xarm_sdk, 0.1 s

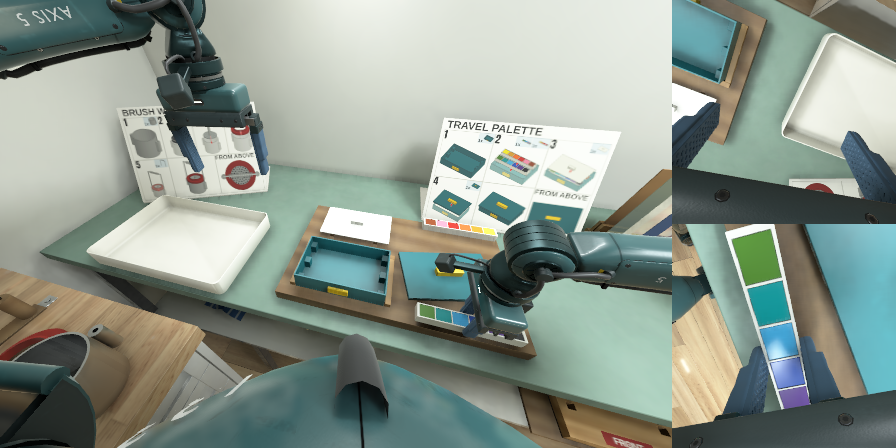R 314 -230 56, 1 -1 -100, 98 -18 1, 29. L 454 219 287, 0 0 -100, 0 100 0, 110. Base. Camera 112 6 481, 73 6 -68, 8 -100 0
right.set_servo_cartesian([314.0, -230.5, 56.5, 179.4, 0.2, 79.6])
right.set_gripper_position(226)
left.set_servo_cartesian([454.4, 219.4, 287.2, -180.0, 0.0, -180.0])
left.set_gripper_position(850)
base.move(0.0, 0.0, 0.0)

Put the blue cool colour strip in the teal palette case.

right.set_servo_cartesian([314.2, -228.5, 88.3, 179.4, 0.2, 79.6])
right.set_gripper_position(144)
left.set_servo_cartesian([454.2, 219.5, 287.3, -180.0, 0.0, -180.0])
base.move(-0.2, -0.1, 0.0)
